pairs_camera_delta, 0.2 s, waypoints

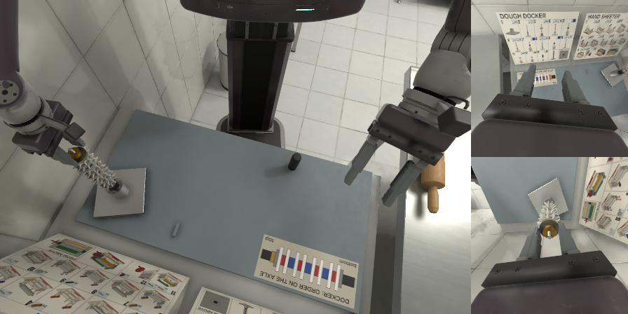R -357 -13 595, -1 43 90, -17 89 -43, 36. L 214 47 433, -40 85 36, -83 -49 24, 53. Base. Camera 849, 1 -42 -91

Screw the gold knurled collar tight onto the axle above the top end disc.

R: position x=+0 y=+0 z=+0 rotation rx=+0.5 ry=-20.7 rz=-44.0 | L: position x=+0 y=+0 z=+0 rotation rx=+0.1 ry=-0.4 rz=+0.2 | base forward=+0 left=+0 turn_left=+0.1
